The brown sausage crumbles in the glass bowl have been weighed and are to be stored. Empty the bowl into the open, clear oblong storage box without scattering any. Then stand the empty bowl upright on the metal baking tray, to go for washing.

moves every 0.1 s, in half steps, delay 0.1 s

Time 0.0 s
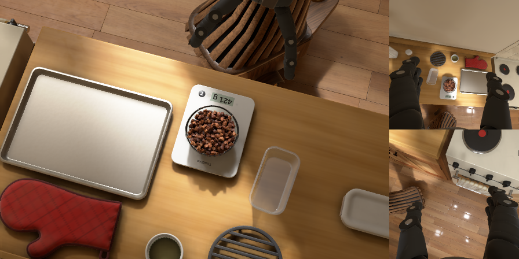C572 R359807489507590457401500484126t500425645i523574647m500574647r477574647e429785547 L513706347476573436404489524126t500576645i523426647m500426647r477426647e607695394

hold
Lt500502499i500498499m500498499r500498499
Lt500510494i500490495m500490495r500490495
Lt500519487i500480489m500480489r500480489
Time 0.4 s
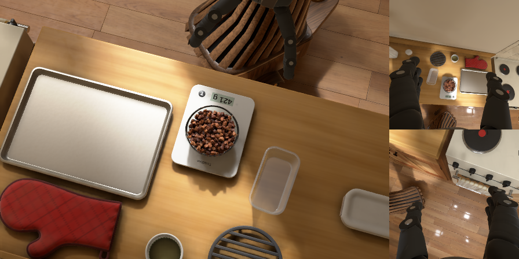C572 R359807489507590457401500484126t500425645i523574647m500574647r477574647e429785547 L513706347476573436404489524126t500576645i523426646m500426646r477426646e607695394

Lt500524482i500478486m500478486r500478486
Lt500519484i500481486m500481486r500481486
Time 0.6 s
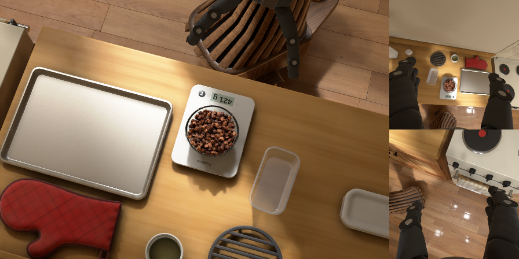C572 R360807489507590457401500484126t500425645i523574647m500574647r477574647e429785547 L513706347476573436404489524126t500583641i523417642m500417642r477417642e607695394

hold
hold
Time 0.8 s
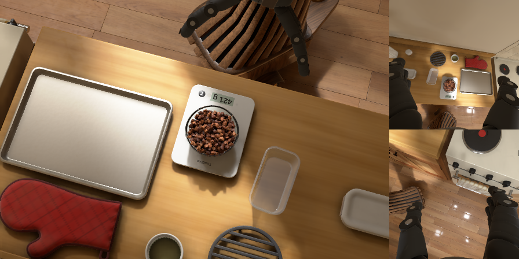C572 R359807489507590457401500484126t500425645i523574647m500574647r477574647e429785547 L513706347476573436404489524126t500596631i523404633m500404633r477404633e607695394

hold
Lt500502499
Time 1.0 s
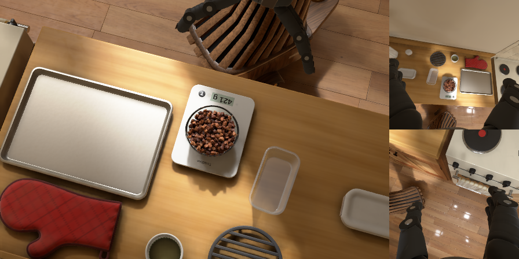C572 R359807489507590457401500484126t500425645i523574647m500574647r477574647e429785547 L513706347476573436404489524126t500601626i523400630m500400630r477400630e607695394

hold
L497508497
L489520494501500497500
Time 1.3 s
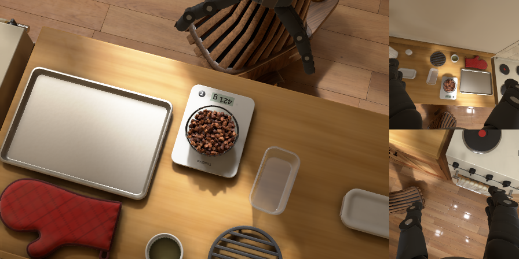C572 R359807489507590457401500484126t500425645i523574647m500574647r477574647e429785547 L513706347476573436404489524126t500603625i523400630m500400630r477400630e607695394

L483534490
L479548487503500497500
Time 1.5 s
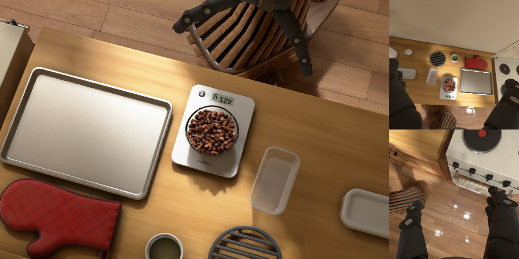C572 R360807489507590457401500484126t500425645i523574647m500574647r477574647e429785547 L512708346477574437403490524126t500603625i523400630m500400630r477400630e606695393

L475564487505500496500
L470576487505500496500
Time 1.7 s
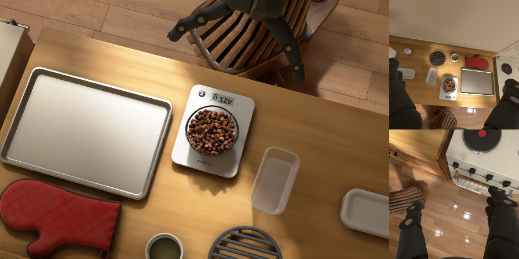C572 R359807489507590457401500484126t500425645i523574647m500574647r477574647e429785547 L510714345477575437403491524126t500603625i523400630m500400630r477400630e604698390

L468588488505502496500
L468600492505502496500
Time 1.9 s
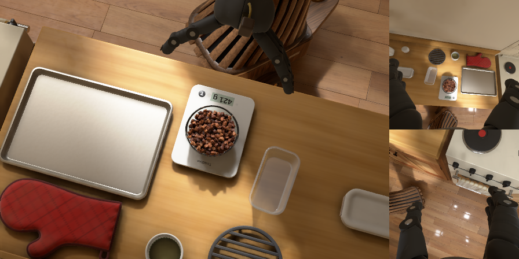C572 R359807489507590457401500484126t500425645i523574647m500574647r477574647e429785547 L507722344479576439403492524126t500603625i523400630m500400630r477400630e601701387

L470610496505500496500
L473620499506500495500
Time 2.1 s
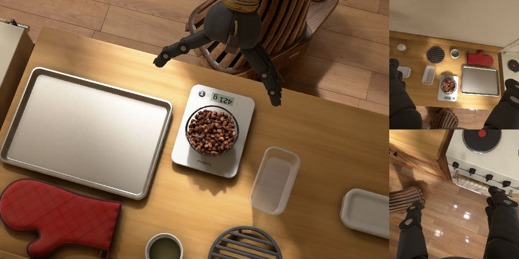C572 R359807489507590457401500484126t500425645i523574647m500574647r477574647e429785547 L503733343480578440403493524126t500603625i523400630m500400630r477400630e598709382

L477626508506498495500e483564481
L482630514507498497500e485562487
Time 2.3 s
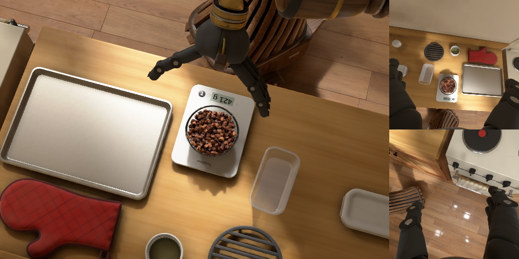C572 R359807489507590457401500484126t500425645i523574647m500574647r477574647e429785547 L500747342481579442403495524126t500603625i523400630m500400630r477400630e595718379

L490630522508498499500e485578491
Re500500500 L498628529508496499500e493586499
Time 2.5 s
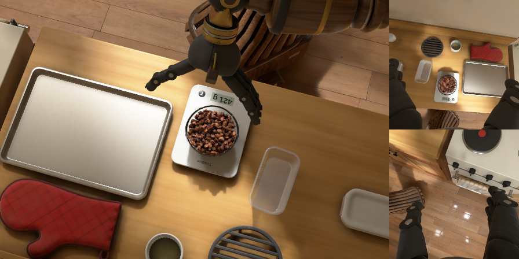C572 R359807489507590457401500484126t500425645i523574647m500574647r477574647e429785547 L498761344483581444403495523126t500603625i523400630m500400630r477400630e593725378

L502624534508496499500e496584506
L509620540508496499500
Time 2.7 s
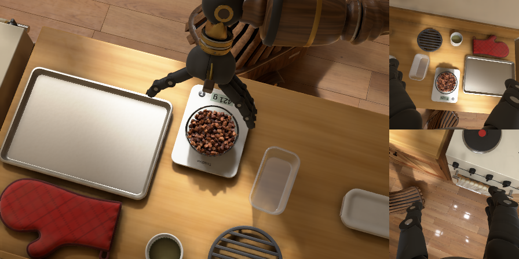C572 R359807489507590457401500484126t500425645i523574647m500574647r477574647e429786547 L497776347484583447402495522126t500603625i523400630m500400630r477400630e592734377

L518614545509494500500
R501496502 L520600546507492501500
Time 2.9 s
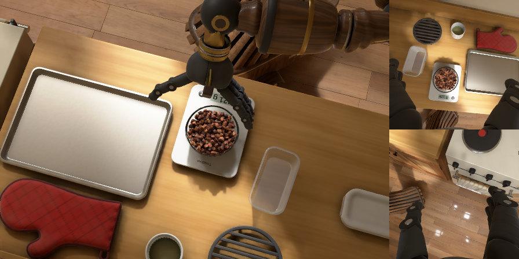C572 R359808490507590457401501484126t500425645i523574647m500574647r477574647e429785547 L498790351485585449402495520126t500603625i523400630m500400630r477400630e592745379

R500498500 L523590542506492499500
R499500498 L522580540507492501500
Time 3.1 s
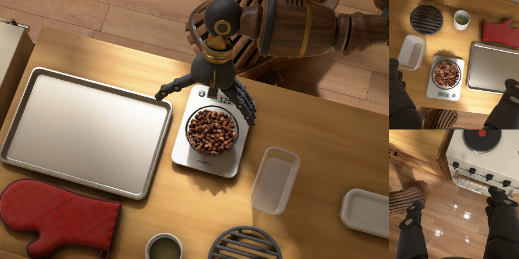C572 R360807490507590457401500484126t500425645i523574647m500574647r477574647e429785547 L500801356486586451402494517126t500603625i523400630m500400630r477400630e594752382

L523568538507494501500
L523556536506494499500
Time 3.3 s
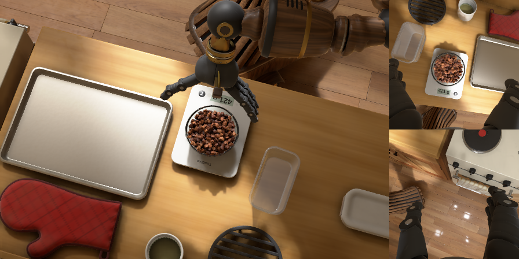C572 R359807490507590457401500484126t500425645i523574647m500574647r477574647e429785547 L503811361488587453401493514126t500603625i523400630m500400630r477400630e596758385

L520544530504494498500
L517532523503496501500
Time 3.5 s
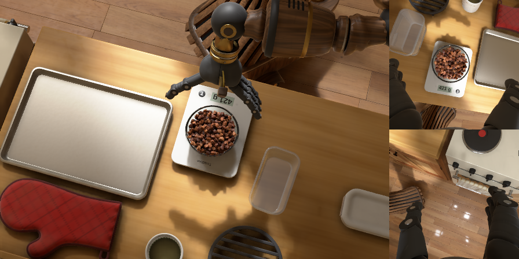C572 R359807489507590457401500484126t500425645i523574647m500574647r477574647e429785547 L505817365489588455401493511126t500603625i523400630m500400630r477400630e598762387

L511522515
L504510509
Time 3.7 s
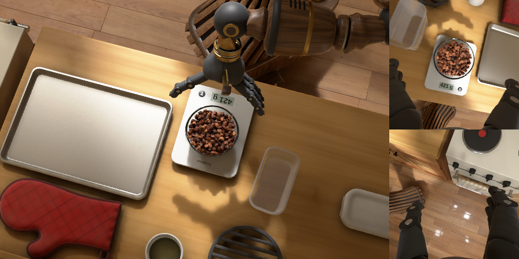C572 R360807489507590457401500484126t500425645i523574647m500574647r477574647e429785547 L508821367489589455401493510126t500603625i523400630m500400630r477400630e599765390

hold
hold
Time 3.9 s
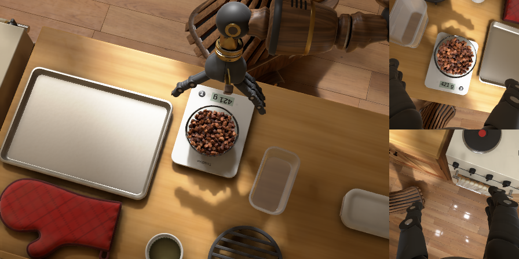C572 R359807490507590457401500484126t500425645i523574647m500574647r477574647e429785547 L508822368489589455401493509126t500603625i523400630m500400630r477400630e600766390

hold
hold
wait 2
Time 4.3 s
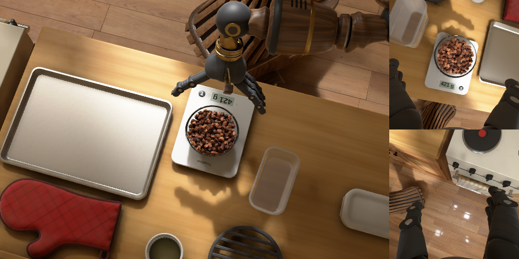C572 R359807490507590457401500484126t500425645i523574647m500574647r477574647e429785547 L508822368489589455401493510126t500603625i523400630m500400630r477400630e600766390

hold
L497518488t500494506i500507504m500507504r500507504
L494538476t500487511i500513509m500513509r500513509
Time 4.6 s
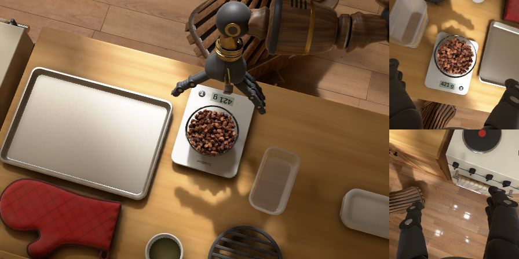C572 R359807490507590457401500484126t500425645i523574647m500574647r477574647e429785547 L508823368489589455401493510126t500603625i523400630m500400630r477400630e600766390

L490556467i500513508m500513508r500513508
L487564460t500486510i500511507m500511507r500511507
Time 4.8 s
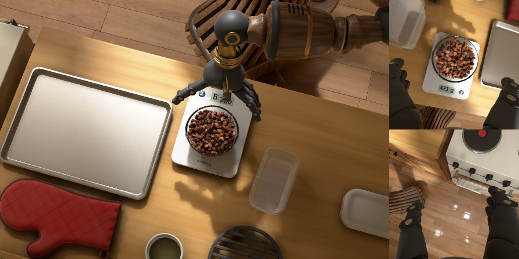C572 R359807490507590457401500484126t500425645i523574647m500574647r477574647e429785547 L507828365489589456401493510126t500596631i523408635m500408635r477408635e599773394

L488562464t500494505i500507505m500507505r500507505
L491554471500502500500t500495503
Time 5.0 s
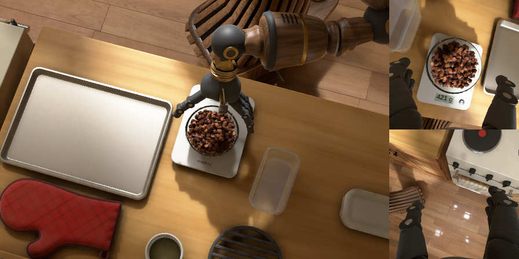C572 R360807490507590457401500484126t500425645i523574647m500574647r477574647e429785547 L506834361489589456401493509126t500591635i523413639m500413639r477413639e597782400

L496538482t500496503
L498522490t500495503i500504502m500504502r500504502
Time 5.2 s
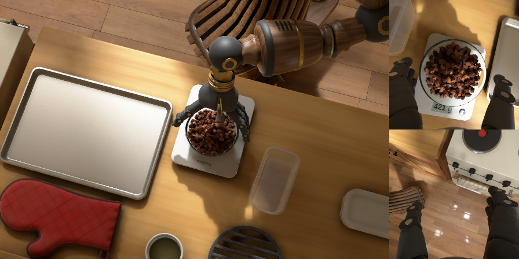C572 R359807490507590457401500484126t500425645i523574647m500574647r477574647e429785547 L504841357489589456401493510126t500587638i523416641m500416641r477416641e594788404

L500510496t500498501i500501500m500501500r500501500
Lt500499501
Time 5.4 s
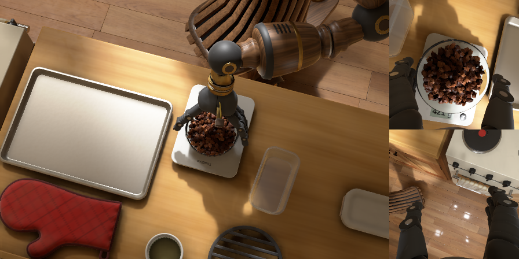C572 R359807490507590457401500484126t500425645i523574647m500574647r477574647e429785547 L504843356489589456401493510126t500585639i523418642m500418642r477418642e593790405

hold
hold
Lt500494504i500504503m500504503r500504503
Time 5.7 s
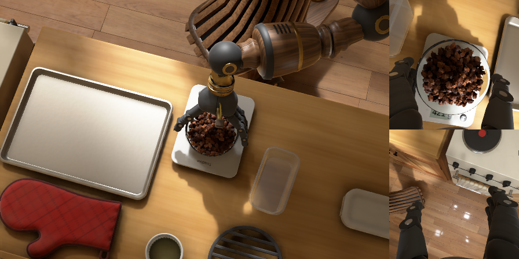C572 R359807490507590457401500484126t500425645i523574647m500574647r477574647e429785547 L504843356489589456401493510126t500585640i523418642m500418642r477418642e593790406

hold
Lt500493504i500505503m500505503r500505503
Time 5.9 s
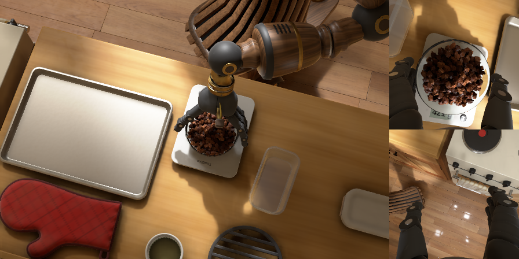C572 R359807490507590457401500484126t500425645i523574647m500574647r477574647e429785547 L504843356489589456401493510126t500583641i523419643m500419643r477419643e593790406

Lt500494503i500507503m500507503r500507503
Lt500495502i500507502m500507502r500507502
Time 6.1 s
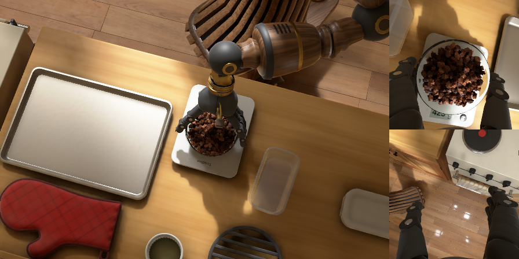C572 R359807490507590457401500484126t500425645i523574647m500574647r477574647e429785547 L504843356489589456401493510126t500579643i523422645m500422644r477422645e593790406

Lt500501499m500501500
Li500506501m500498500r500506501
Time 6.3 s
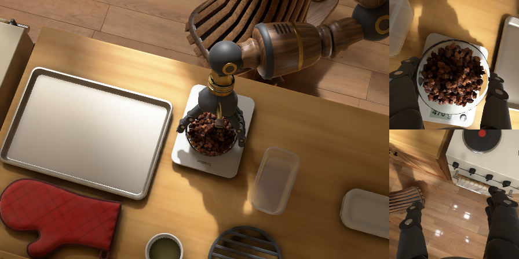C572 R359807490507590457401500484126t500425645i523574647m500574647r477574647e429785547 L504843356489589456401493510126t500577644i523427646m500425645r477427646e593790406

Li500506501r500506501
Li500505500m500498499r500505500
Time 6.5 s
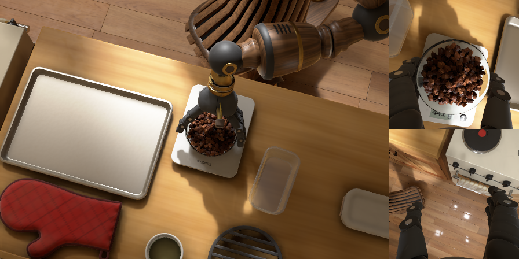C572 R359807490507590457401500484126t500425645i523574647m500574647r477574647e429785547 L504843356489589456401493510126t500579643i523430647m500422645r477430647e593790406

Li500499500r500505500
Lr500504500
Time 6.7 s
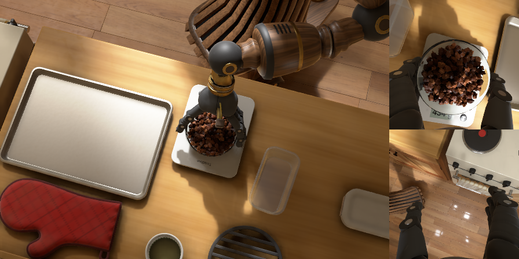C572 R359807490507590457401500484126t500425645i523574647m500574647r477574647e429785547 L504843356489589456401493510126t500579643i523432647m500421645r477433647e593790406

Li500499500r500504500
Lr500504500
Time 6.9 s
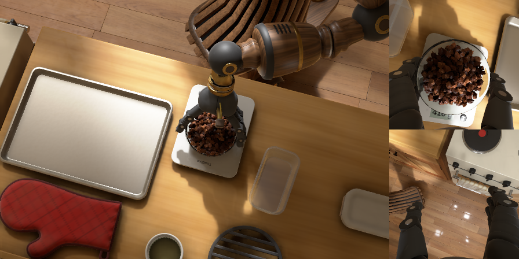C572 R359807490507590457401500484126t500425645i523574647m500574647r477574647e429785547 L504843356489589456401493510126t500579643i523430646m500421644r477436647e593790406

Lr500504500
Lt500489504i500503501m500503501r500502500
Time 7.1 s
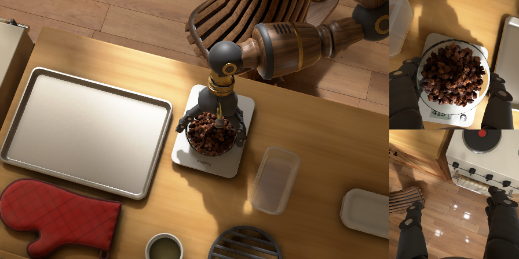C572 R359807490507590457401500484126t500425645i523574647m500574647r477574647e429785547 L504843356489589456401493510126t500579643i523430646m500421644r477438647e593790406

Lt500477508i500510503m500509504r500507502
Lt500466508i500516504m500515505r500514502
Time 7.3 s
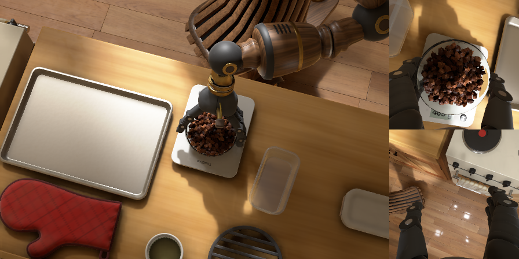C572 R360807490507590457401500484126t500425645i523574647m500574647r477574647e429785547 L504843356489589456401493510126t500576644i523431647m500422644r477439647e593790406

Lt500466507i500518504m500515505r500518502
L502494499499500498500t500466505i500520503m500516505r500520501
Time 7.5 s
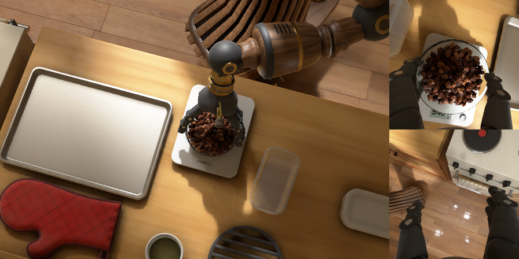C572 R359807490507590457401500484126t500425645i523574647m500574647r477574647e429785547 L504843356489589456401492510126t500573645i523432647m500425645r477439647e593790406

L502482499i500520503m500514505r500520502
L501460497500494500500
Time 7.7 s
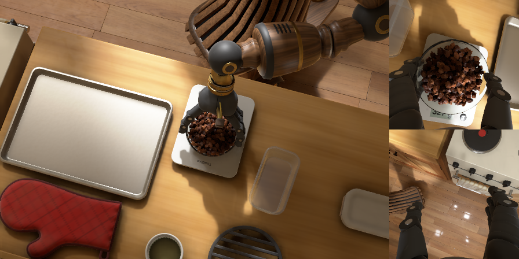C572 R359807490507590457401500484126t500425645i523574647m500574647r477574647e429785547 L504842356489589456401493510126t500572645i523433647m500426646r477440647e593790405

L503438497500484500500
L506432493500474500500
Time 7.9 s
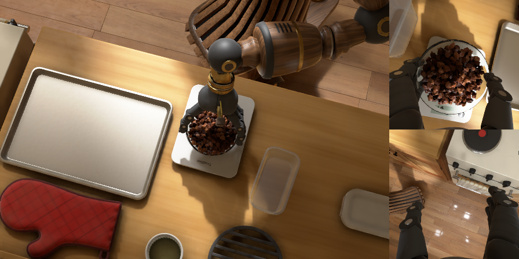C572 R359807489507590457401500484126t500425645i523574647m500574647r477574647e429785547 L505838356491589456400493507126t500572645i523433647m500426646r477440647e594788403

L509444490498468501500
L511460486497466499500
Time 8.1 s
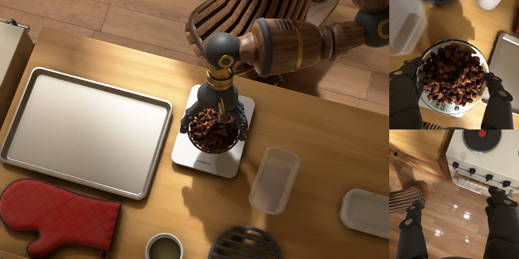C572 R359807489507590457401500484126t500425645i523574647m500574647r477574647e429785547 L505831355495589455400493496126t500572645i523433647m500426646r477440647e592785399

L512472484499464498500
L514480483500464500500
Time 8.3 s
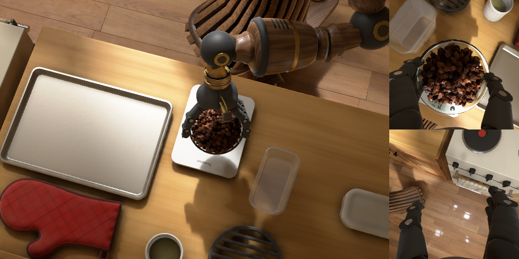C572 R359807489507590457401500484126t500425645i523574647m500574647r477574647e429785547 L507827353502589454402493482126t500572645i523433647m500426646r477440647e590785398

L517484484500464500500
L515488485503464501500
